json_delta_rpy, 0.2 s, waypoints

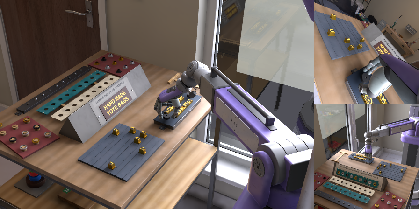R 587 -290 45, -1 0 -100, 89 45 -1, 33, tips 15 23 122, 24 71 123, 6 72 123, -9 31 78, -18 32 70. Base. Camera -88 932 1021, 42 -72 -55, -86 -51 1

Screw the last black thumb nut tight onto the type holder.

{"arm": {"position": {"x": 1.0, "y": -1.2, "z": -0.1}, "rotation": {"roll": 0.0, "pitch": -0.3, "yaw": 52.1}, "grip": 0.27, "thumb": {"thumb_x": 0.0, "thumb_y": 5.0, "thumb_z": 0.0}, "index": {"index_x": 0.0, "index_y": -5.0, "index_z": 0.0}, "middle": {"middle_x": 0.0, "middle_y": -5.0, "middle_z": 0.0}, "ring": {"ring_x": 0.0, "ring_y": -0.1, "ring_z": -0.6}, "little": {"little_x": 0.1, "little_y": 0.3, "little_z": 0.8}}, "base": {"forward": 0.0, "left": 0.3, "turn_left": 0.0}}
